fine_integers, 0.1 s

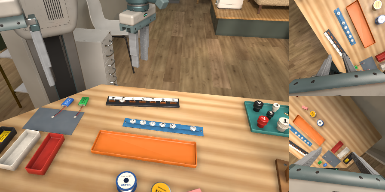R 674 -102 279, 0 0 -100, 0 -100 0, 128. L 526 245 182, 0 1 -100, 54 -84 -1, 44. Camera 1090 -11 520, -70 34 -62, 44 90 -1
67425,-10151,27907,31392,-11,-34,12800,52582,24546,18205,-30091,-8773,-33,4399

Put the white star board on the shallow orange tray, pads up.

67422,-10179,27908,31404,-13,-16,12800,51365,20169,13506,-29338,-11264,40,4398
